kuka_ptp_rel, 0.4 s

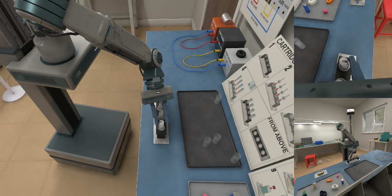R joints 47 61 49 117 63 -71 139, 564 -206 87, 31 -63 -72, -90 -44 0, 27. Torso joints 534. Base. Camera 617 -579 652, -18 63 -76, 97 22 -4

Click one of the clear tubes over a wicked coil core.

PTP_REL {A1 -3.60, A2 -0.92, A3 2.38, A4 -2.37, A5 -1.83, A6 1.92, A7 -6.56}
